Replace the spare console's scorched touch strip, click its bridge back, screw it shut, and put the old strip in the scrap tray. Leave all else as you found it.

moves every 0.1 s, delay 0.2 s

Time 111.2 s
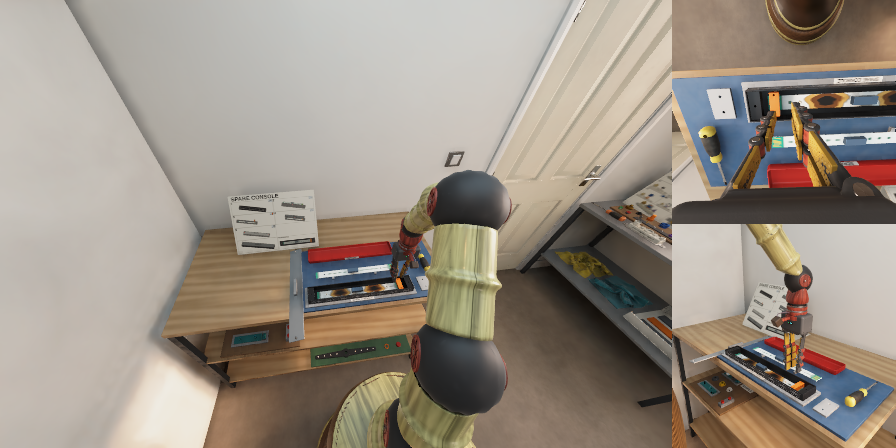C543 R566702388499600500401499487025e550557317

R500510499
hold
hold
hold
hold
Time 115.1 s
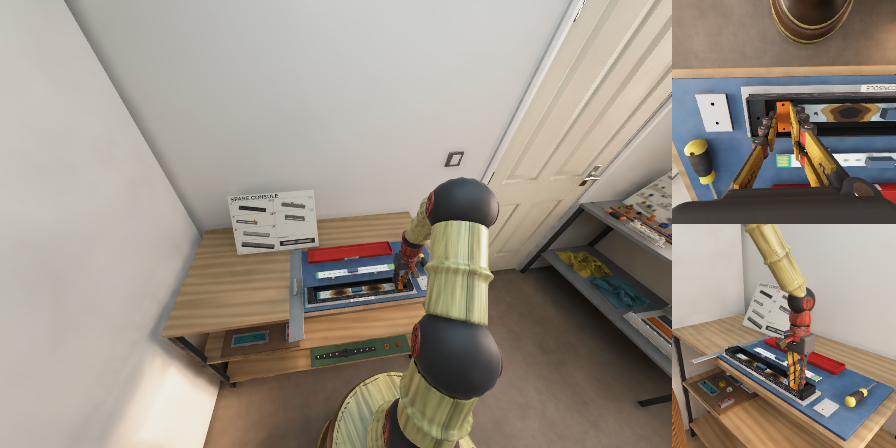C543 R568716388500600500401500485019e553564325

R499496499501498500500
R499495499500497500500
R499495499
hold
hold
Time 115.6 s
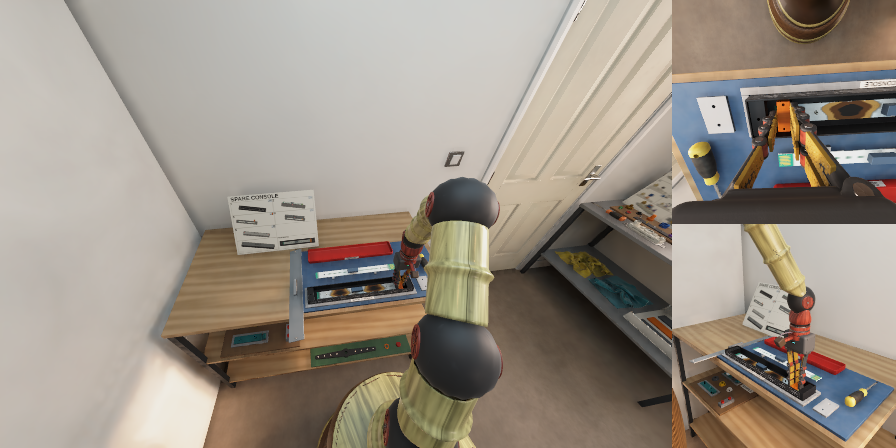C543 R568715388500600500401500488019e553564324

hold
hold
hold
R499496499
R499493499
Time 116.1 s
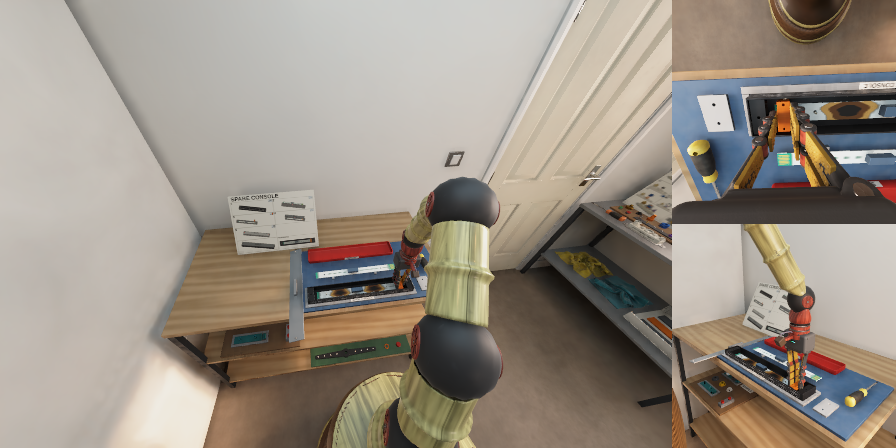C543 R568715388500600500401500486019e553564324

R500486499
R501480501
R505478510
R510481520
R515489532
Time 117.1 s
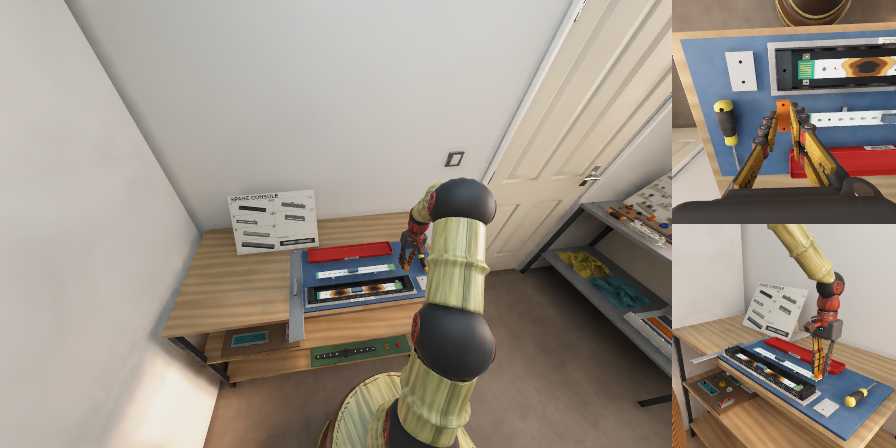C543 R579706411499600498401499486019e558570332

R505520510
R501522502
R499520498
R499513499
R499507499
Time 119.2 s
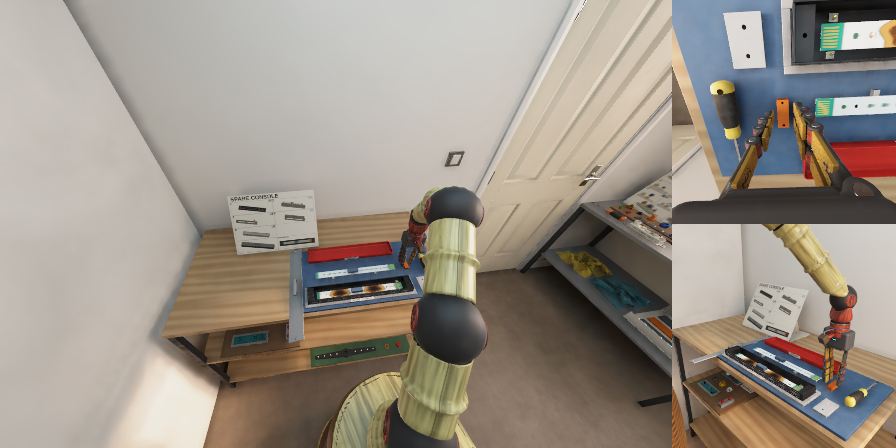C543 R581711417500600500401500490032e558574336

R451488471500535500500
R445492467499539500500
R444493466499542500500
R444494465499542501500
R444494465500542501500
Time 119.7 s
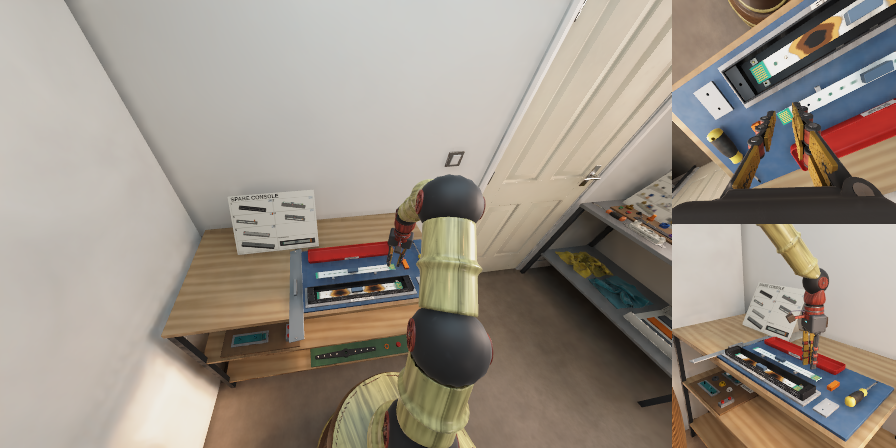C543 R558703403501600501412500547027e545562325

R445494466500541501500
R448496468500539501500
R454500471499535501500
R467507480499524501500
R482513489499513501500
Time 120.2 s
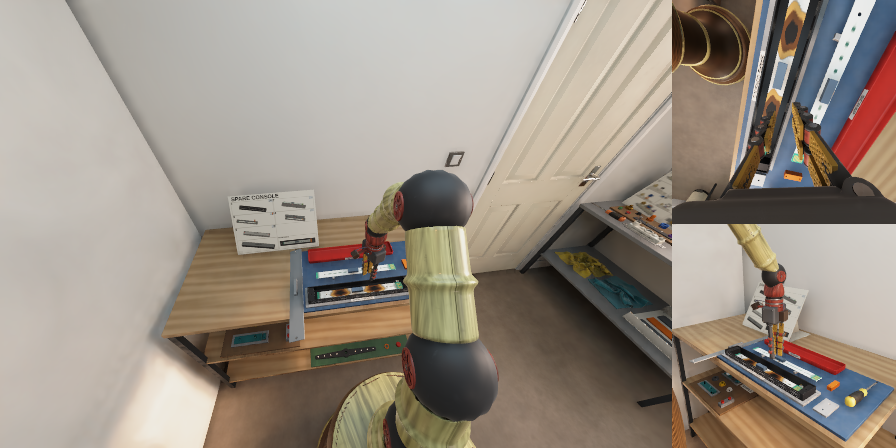C543 R529701386501600501468499595027e532554314

R493514495499506501500
R499510499500502501500
R501504500
hold
hold
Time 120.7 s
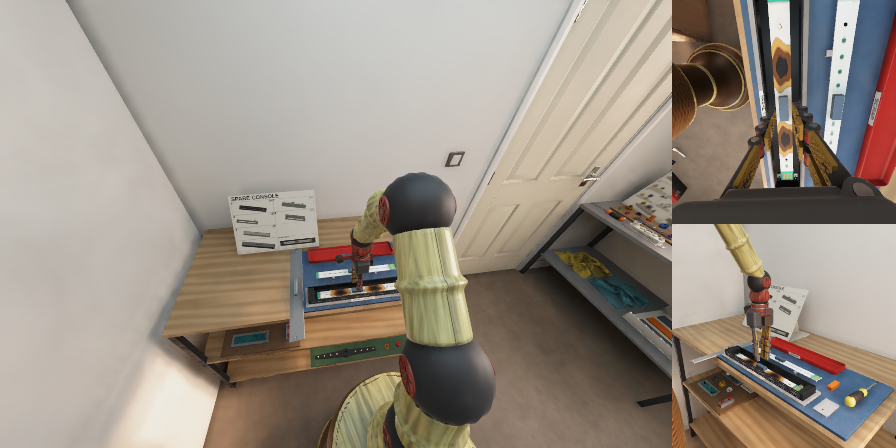C543 R521707382501600500487500599027e530557316

hold
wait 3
R501499499
hold
hold
hold
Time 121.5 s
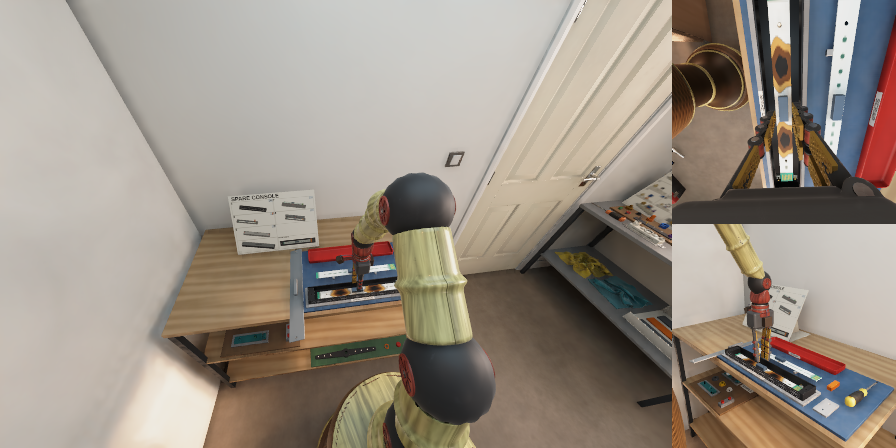C543 R522708382500600500487500599027e530557316

R500503499
R500508499
R500514499
R500516498
R500513498
R500508498
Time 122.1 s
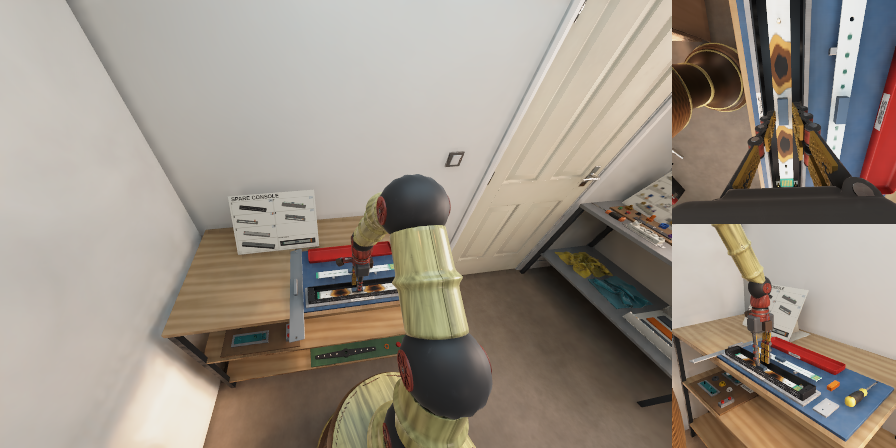C543 R522713382500600500487500599027e530560320

hold
hold
hold
R500499500500500500473
hold
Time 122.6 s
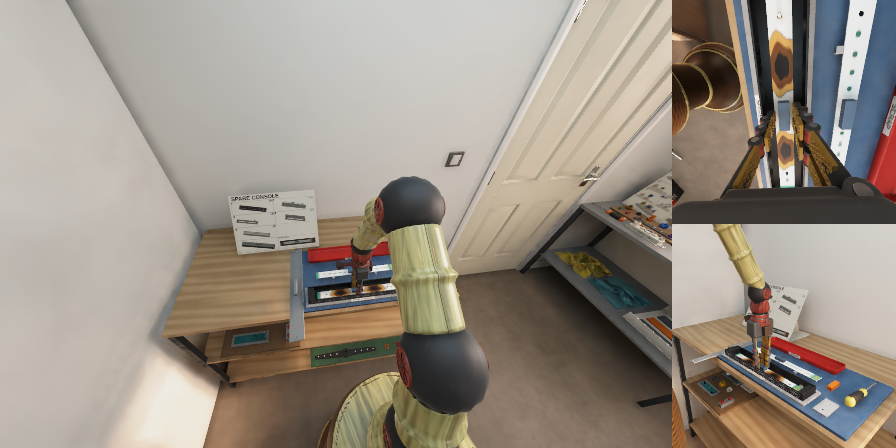C543 R521716382500600500487500599027e529561321

Re498496509
hold
hold
hold
R501498499
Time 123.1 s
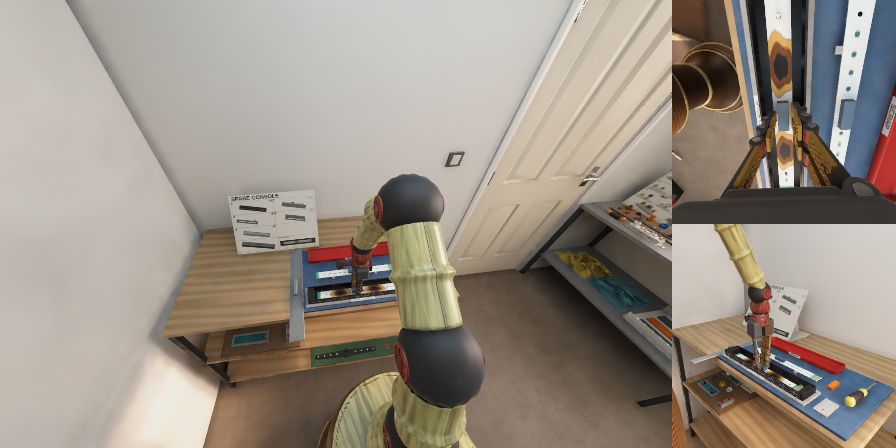C543 R521716382500600500487500599018e529561322

hold
hold
hold
hold
hold
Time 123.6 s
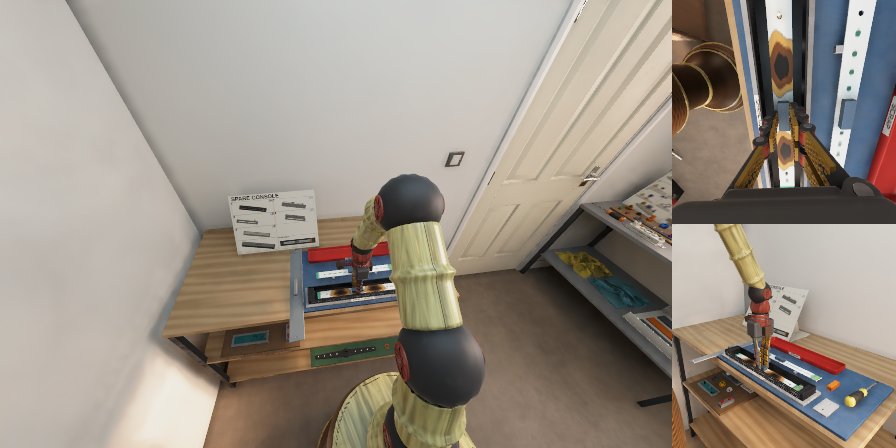C543 R522716382500600500487500599017e529561322

R500496499
R500493499
R500486499
R500479500
R499474508
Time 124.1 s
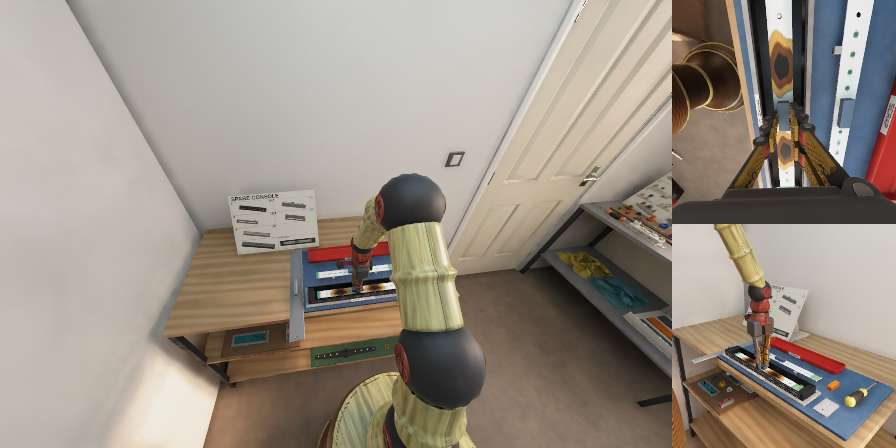C543 R522713382500600500487500599017e529559320

R498475519
R496484534
R494494547
R493501554
R493502554
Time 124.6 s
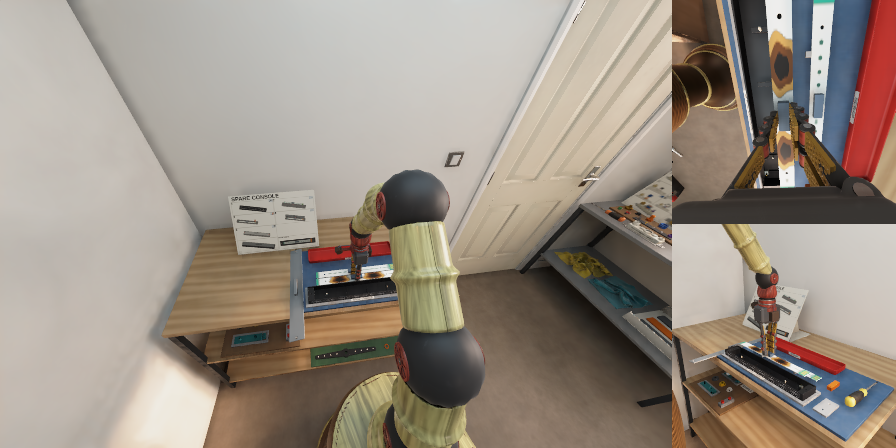C542 R520704396500600499487501599017e529560324

R494504545
R496505534
R498506519
R499505507
R500503500
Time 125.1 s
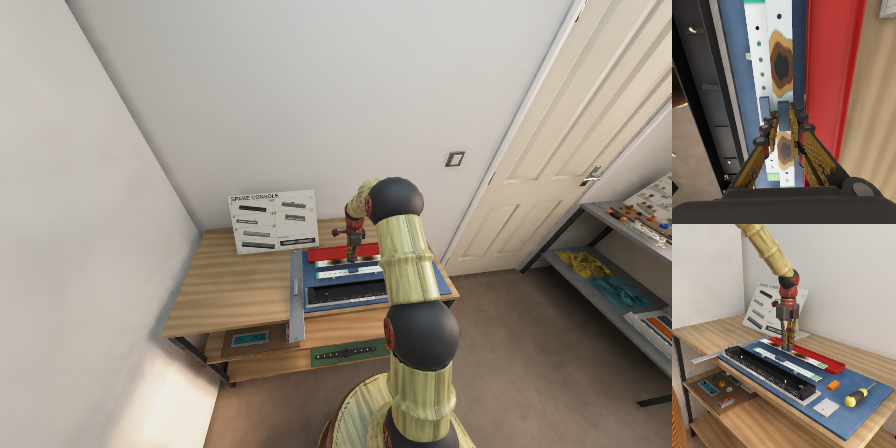C543 R517708417500600499487501599017e527571336

hold
R500498499
hold
hold
hold
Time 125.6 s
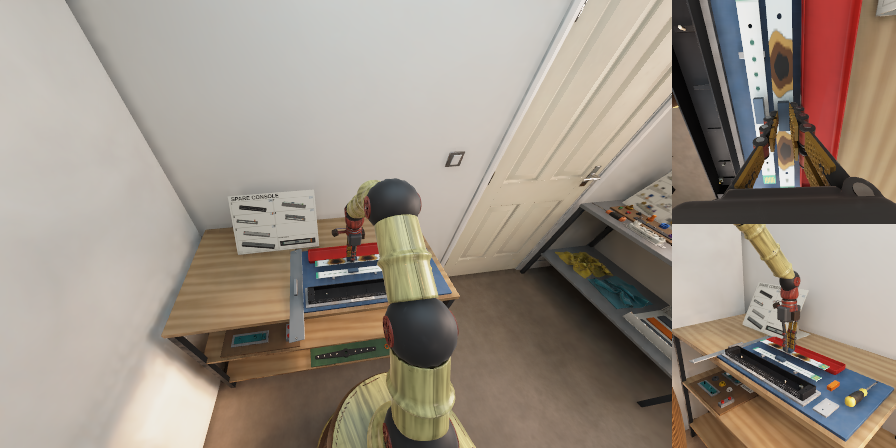C543 R517709418500600500487500599017e527572337

R500501499
R500506499
R500512499
R500516499
R500515499
R500511499
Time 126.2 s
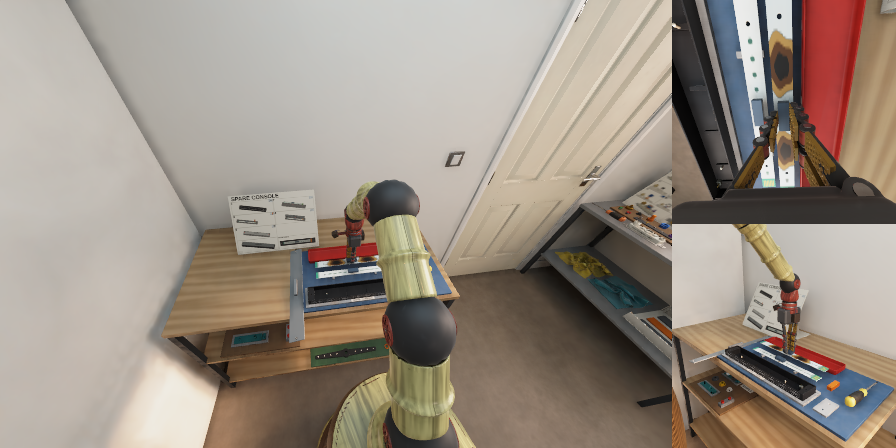C543 R517713418500600500487500599017e527575340

R500506499
R500503498
hold
hold
R500499499
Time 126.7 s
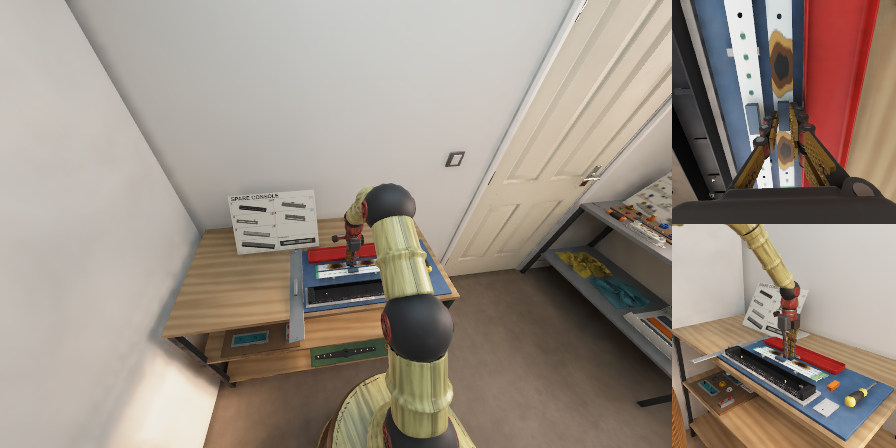C543 R517718418500600500487500599017e527577341

hold
R500499499500500500510
R500499499500500500505
hold
hold
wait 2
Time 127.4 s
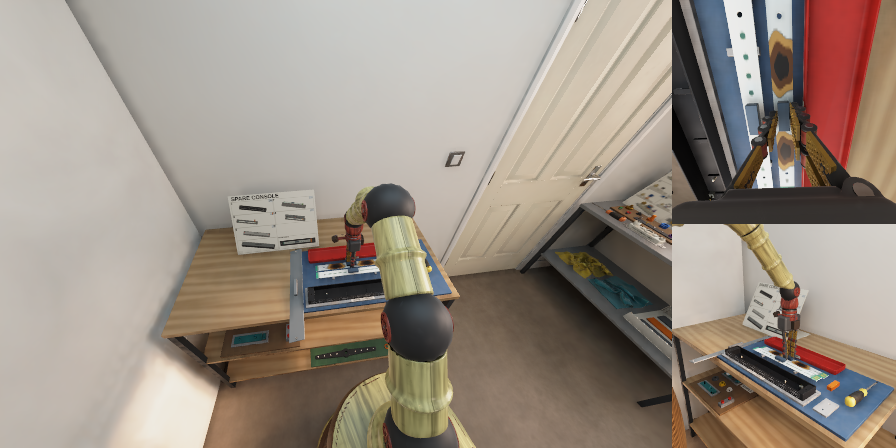C543 R517719418500600500487500599023e527578341

hold
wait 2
R500495499
R500490499
R500482499
R500475497
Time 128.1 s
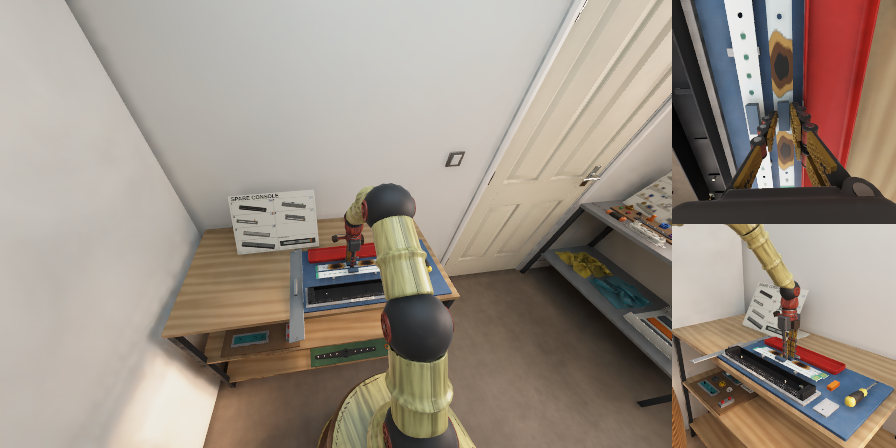C543 R517717418500600500487500599022e527577340

R501469492
R502468485500500500508
R502476478
R502488475
R502502480
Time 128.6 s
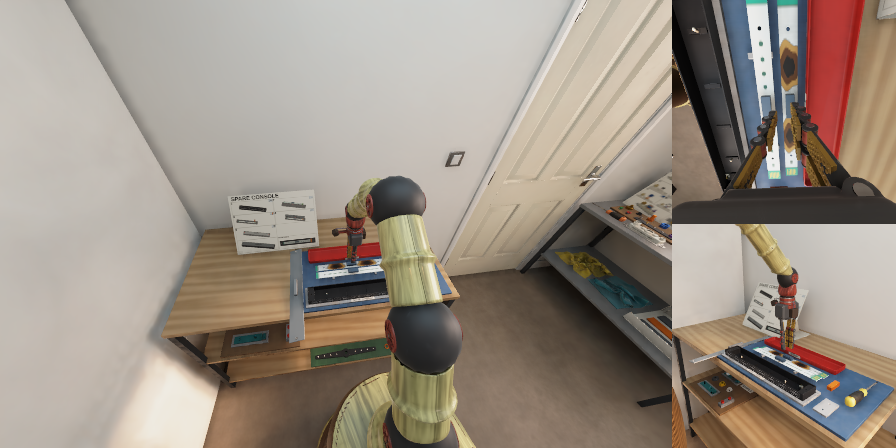C543 R518703413500600500487500599022e528566332

R501510489
R500512495
R500507499
R500502498
hold
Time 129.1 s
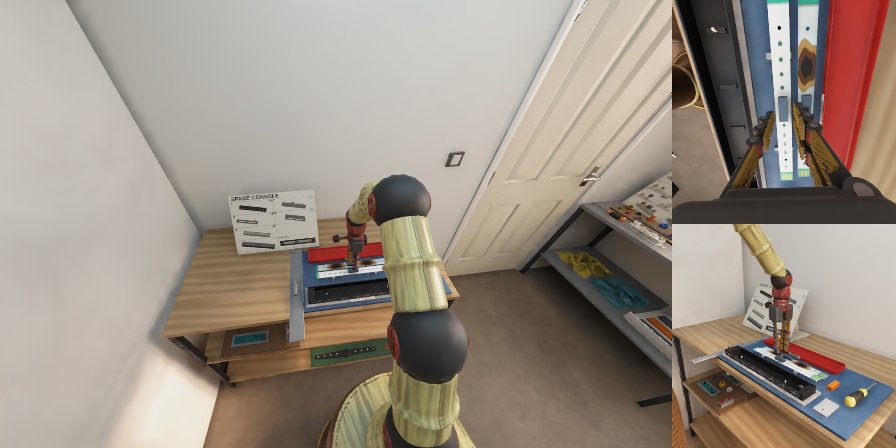C543 R518707407500600500487500599030e528566330

R500498498
Re500500506
hold
hold
hold
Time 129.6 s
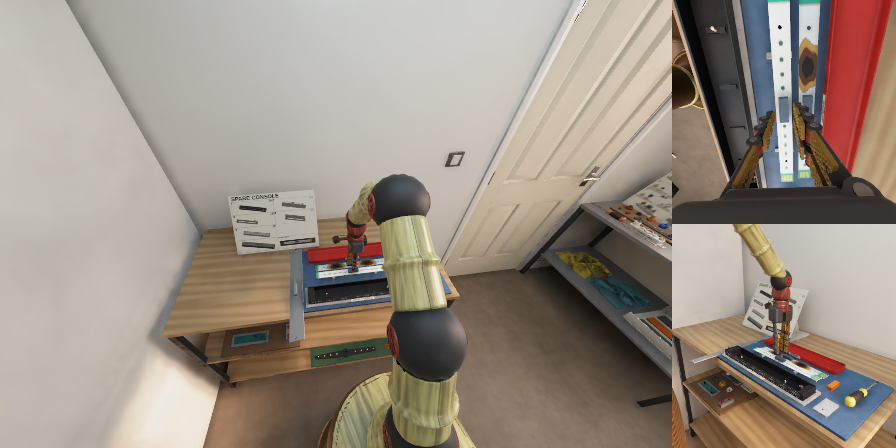C543 R518707407500600500487500599030e528566331

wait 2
R501503499
R501509499
R500515499
R500517499
R500513498
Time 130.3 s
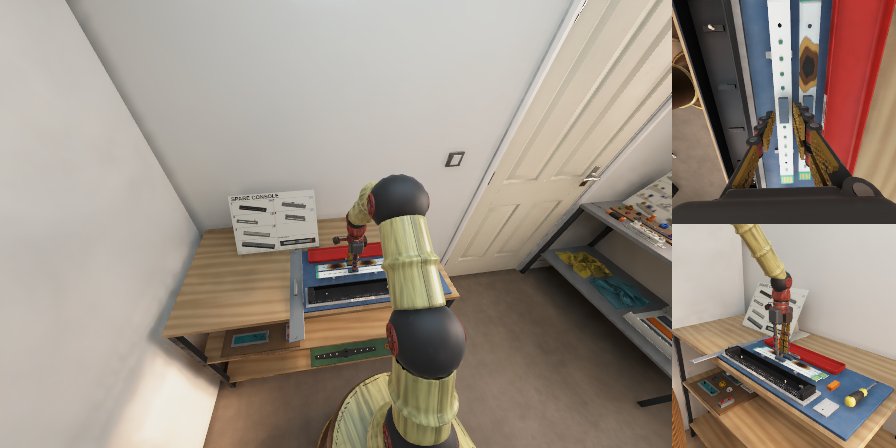C543 R518710407500600500487500599030e528568333

R500506499
R500501499
hold
R500499499501500500470
hold
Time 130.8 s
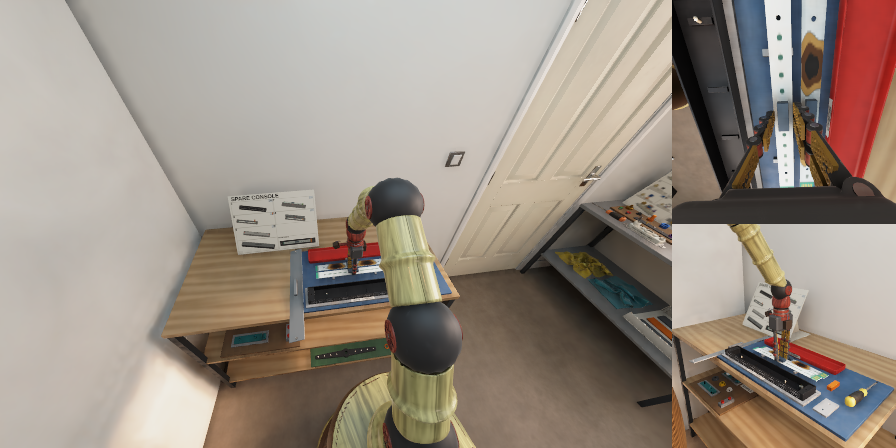C543 R518716407500600500487500599030e528570335

hold
hold
hold
hold
hold
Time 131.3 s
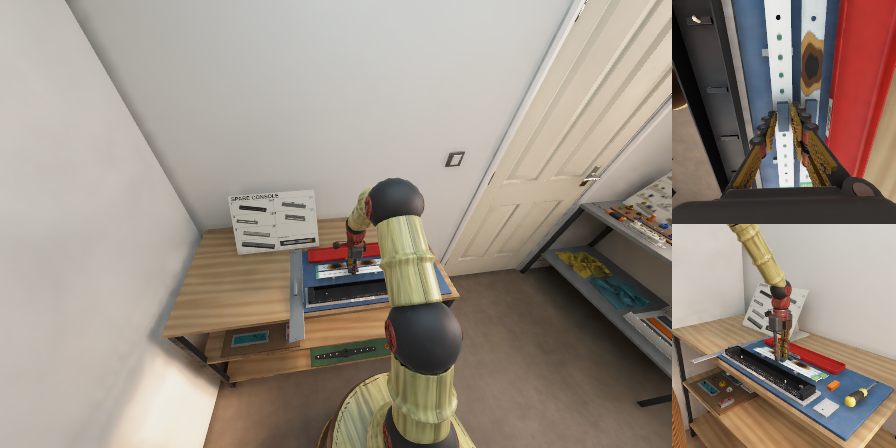C543 R518716407500600500487500599018e527570335

hold
hold
hold
hold
hold
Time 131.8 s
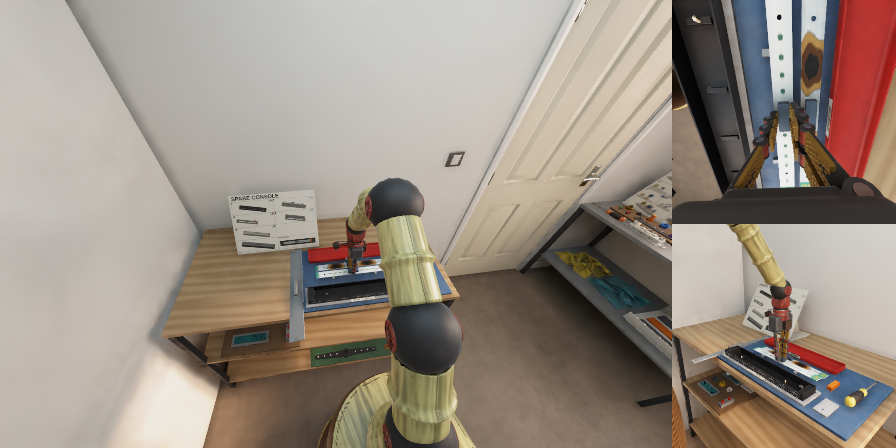C543 R518716407500600500487500599017e528570335

R500495498
R500490498
R501481498
R501474495
R502473485
R504478473
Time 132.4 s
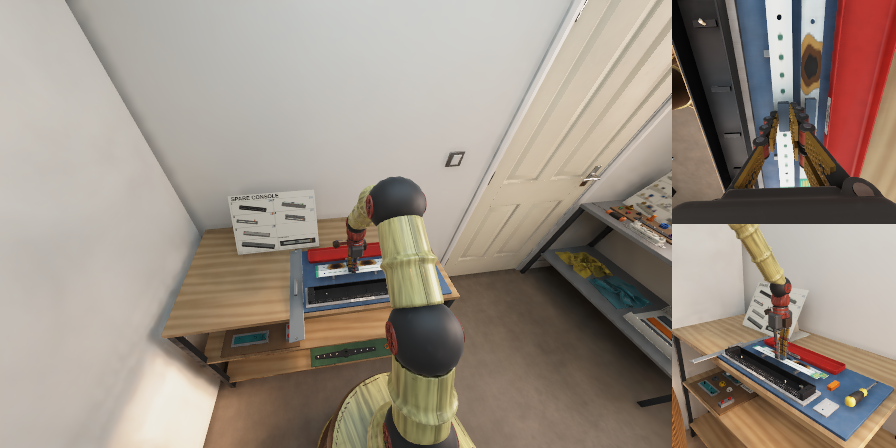C543 R518711406500600501487499599017e528566331

R506488459
R507497452
R506505457
R504509470
R502510484
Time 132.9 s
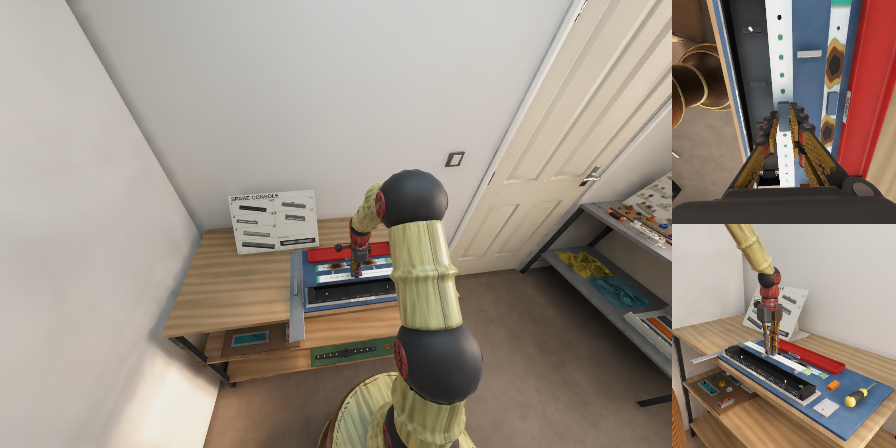C543 R521705388500600501487499599017e530556318

R501509495
hold
hold
hold
R500498498
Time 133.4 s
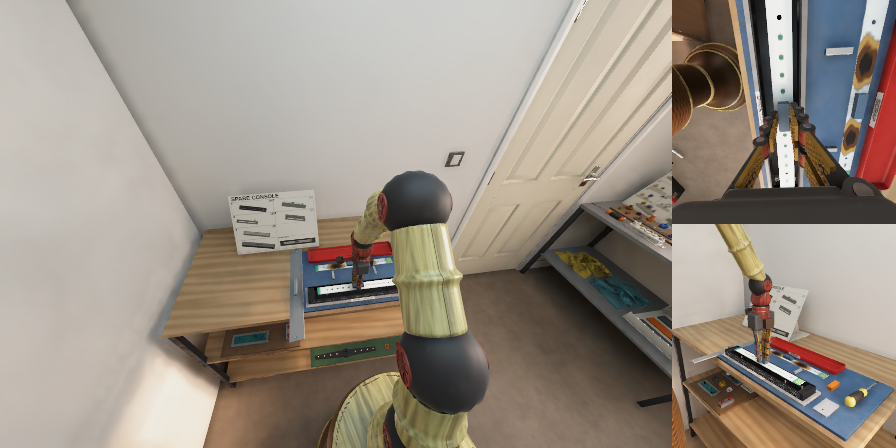C543 R522709383500600500487500599017e530557318

hold
hold
hold
hold
R501499498
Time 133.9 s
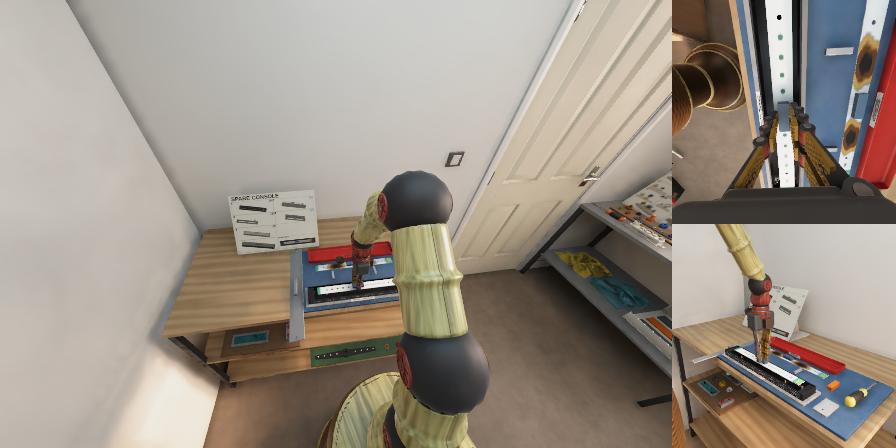C543 R522709383500600500487500599017e530557318

R501501497
R500504497
R500507498
R500509498
R500509499
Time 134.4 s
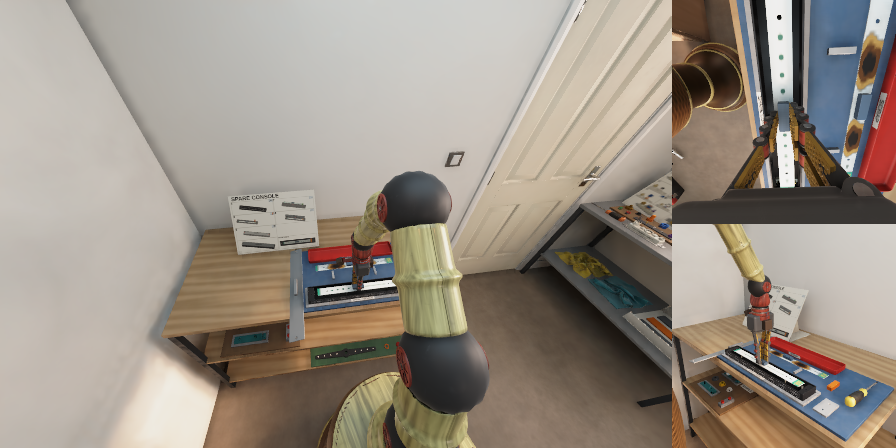C543 R522711382500600500487500599017e530558319

R500507499
R500505499
R501506499
R501506500
R501501500
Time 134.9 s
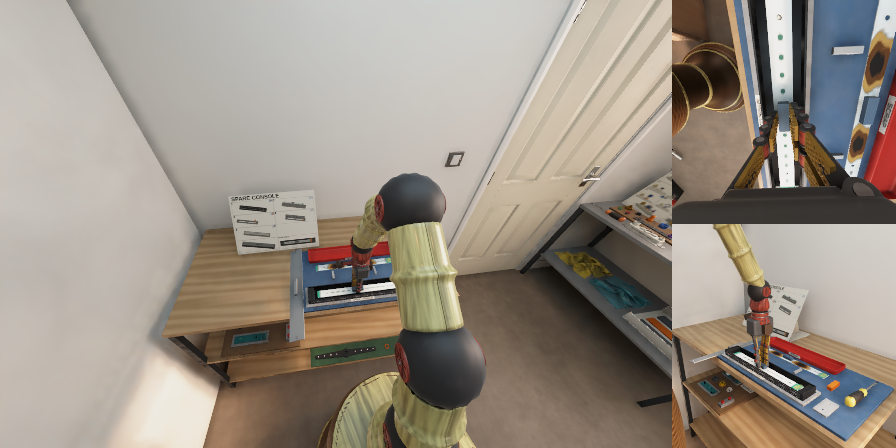C543 R521716382500600500487500599017e529561323

hold
hold
R501499500500500500510
hold
hold
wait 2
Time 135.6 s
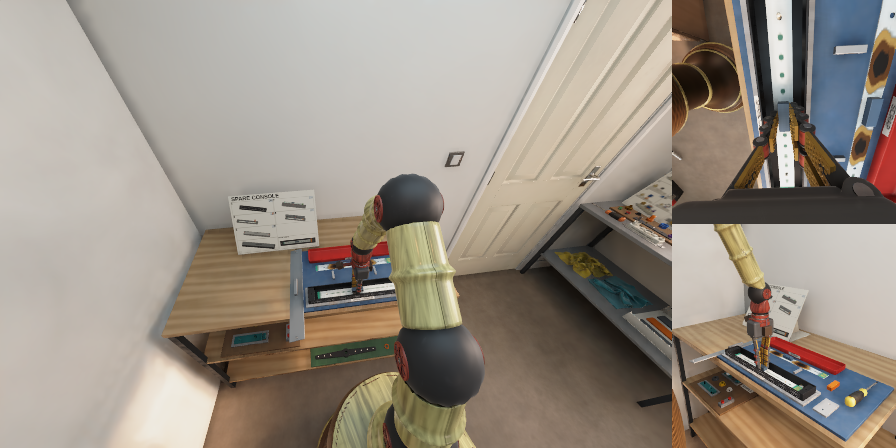C543 R521716382500600500487500599017e529561323

hold
hold
R501498499
hold
hold
hold
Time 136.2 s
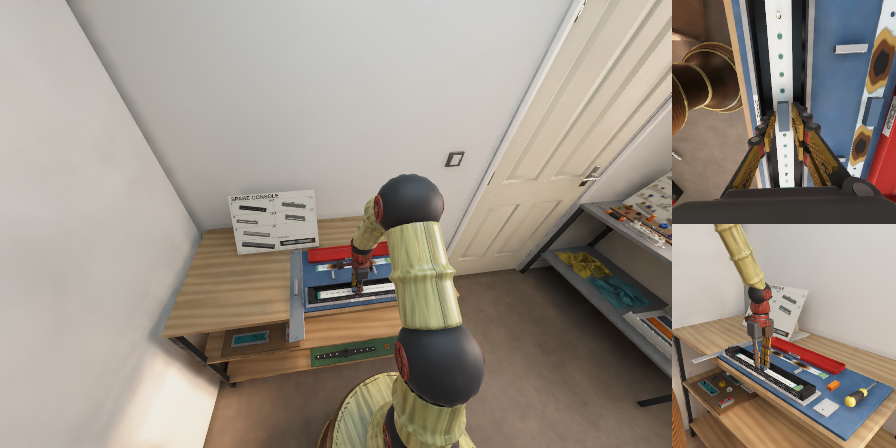C543 R522716382500600500486500599027e529561322

R500495500
R500490499
R501481499
R502474500500499500500
R510471505500493500500
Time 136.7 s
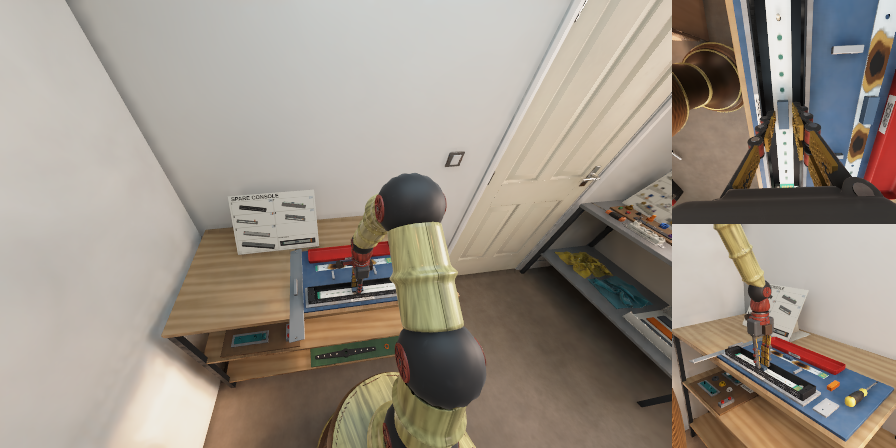C543 R522712382500600500487500599027e530558319

R520473511500485500505
R534483519499476500500
R545492526499468500500
R551499529499463500500
R553499531500461500500
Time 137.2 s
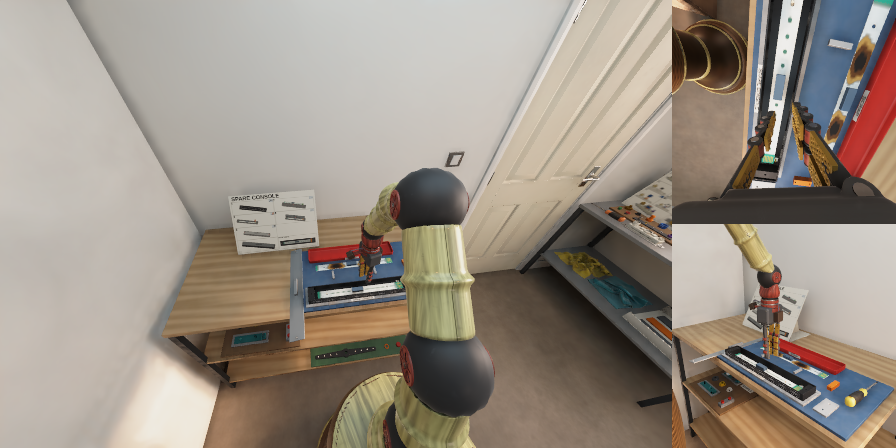C543 R535702390500600500453500589032e537556319

R553499530501460500500
R553499529501460500500
R553500529501460499500
R551500530501461499500
R546503527501465499500
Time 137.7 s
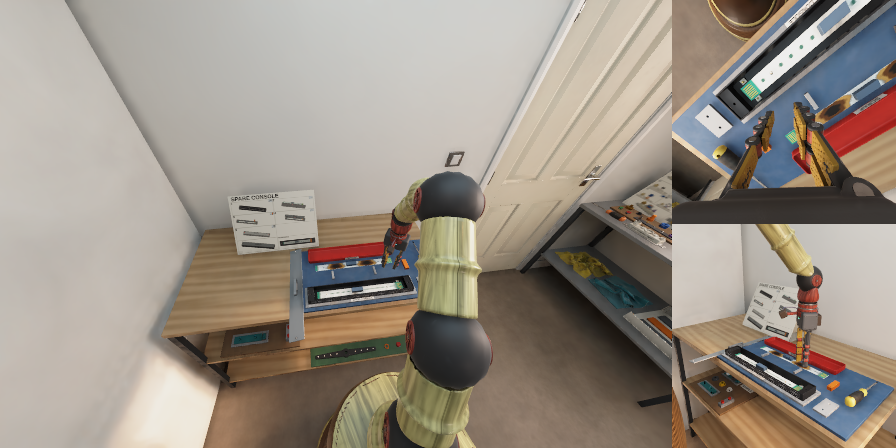C543 R564702407499600500406499533032e550564329

R539505523501470499500
R525511513501480499500
R513514507501489498500
R504513501
R500508500501499499500
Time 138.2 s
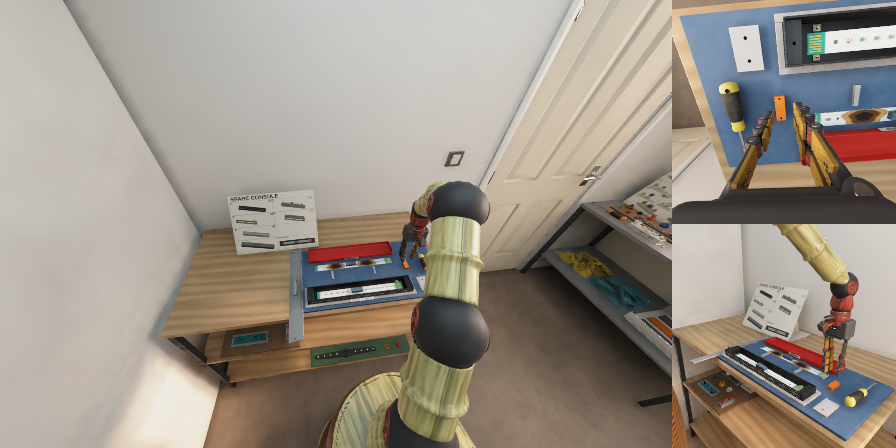C543 R581707417499600499401499487032e559574337

R499503498
R499500498
hold
hold
hold
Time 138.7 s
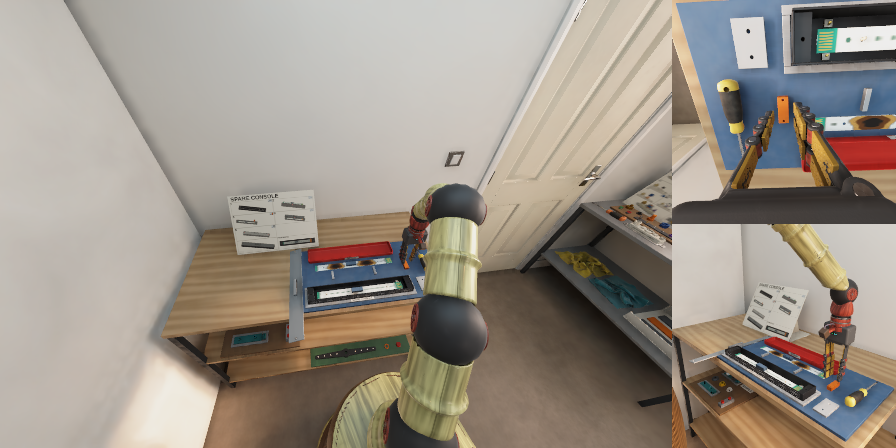C543 R582710417500600500401500487032e560575338

hold
hold
R499498498
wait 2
R499498499
hold
R499499499
R500503499
R501508499
R501513499
R500516499
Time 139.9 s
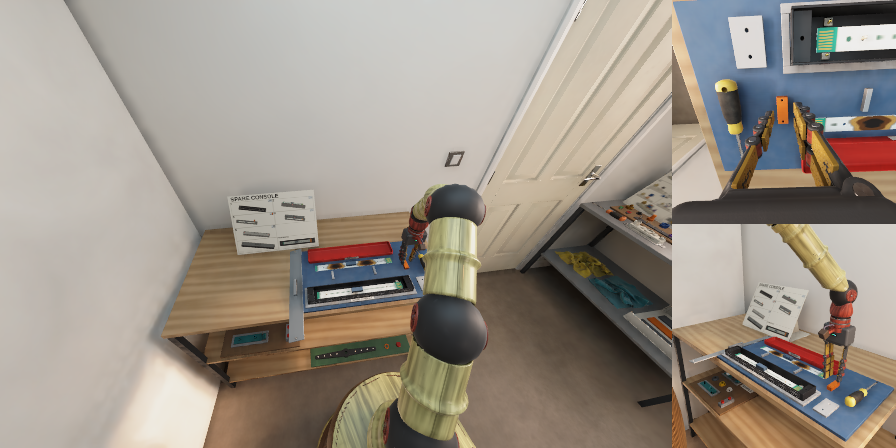C543 R582712418500600500401500487032e560577339

R499513499
R499507499
R500501499
hold
hold
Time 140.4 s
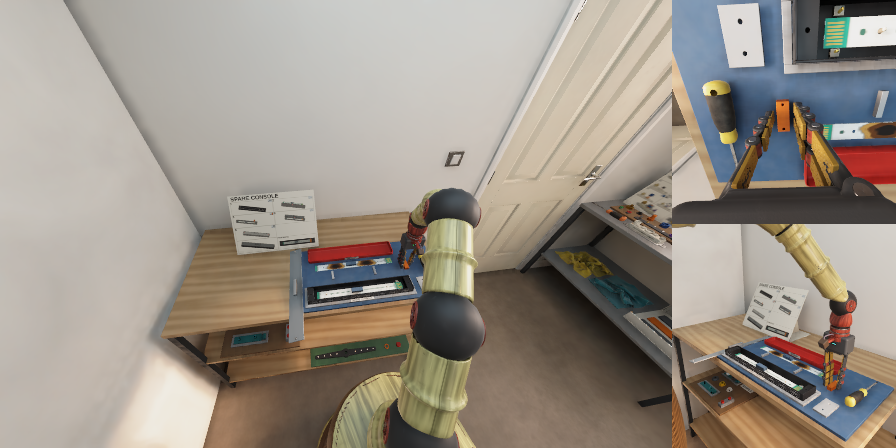C543 R582719417500600500401500487032e560580341

R499498499500500500468
R499498499
hold
hold
hold
